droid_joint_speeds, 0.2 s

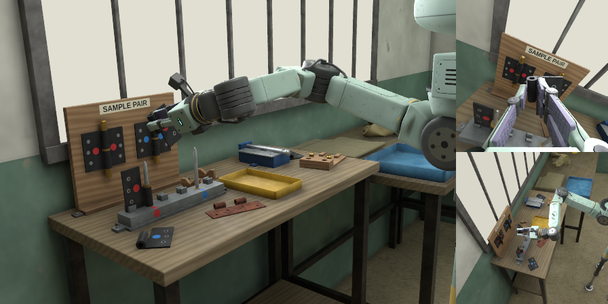R joints -6 106 -85 112 -146 101 73, 646 473 217, 92 28 -27, 36 -86 36, 19. Torso joints 608. Base. Camera -300 841 390, 84 -49 -24, -51 -86 -4

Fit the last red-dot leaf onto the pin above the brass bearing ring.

[-0.29, 0.10, -0.45, -0.07, -0.26, 0.05, 1.03, 1.00, 0.001, 0.000, 0.000, 0.00]
